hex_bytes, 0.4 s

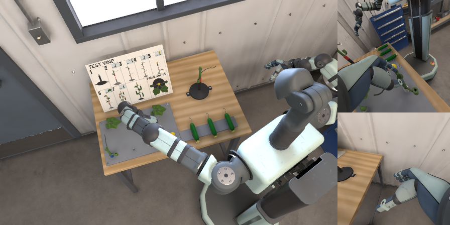R 437 1185 824, -63 76 -18, -2 22 98, 81, tips 13 -10 103, 18 89 104, 3 90 105, -11 90 102. L -162 1235 523, 13 88 -45, -97 1 -26, 14, tips 13 -21 105, 13 -58 106, 6 -37 62, -8 -34 55. Base. Camera 2091, -6 89 46, 100 7 0

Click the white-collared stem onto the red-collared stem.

800800800800800800000800800800800800800800800800800800800803802833800800800DA18007E780080081F800800800800800800800800800800
